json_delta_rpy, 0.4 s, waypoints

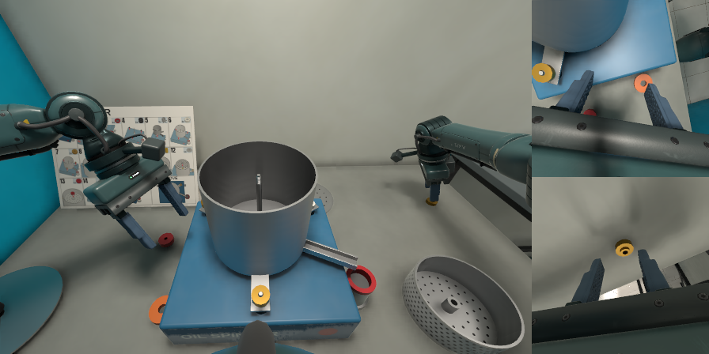R 585 -521 55, -6 -38 -92, 94 -32 7, 47. L 376 171 179, -19 -37 -91, -89 46 0, 70. Base. Head -2 38. Camera 116 -3 489, 79 -3 -62, -3 -100 0

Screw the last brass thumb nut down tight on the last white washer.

{"right": {"position": {"x": 1.4, "y": -21.1, "z": -13.8}, "rotation": {"roll": -17.6, "pitch": 9.7, "yaw": 17.8}}, "base": {"forward": -0.2, "left": 0.0, "turn_left": 0.0}, "head": {"pan": 0.1, "tilt": 0.0}}
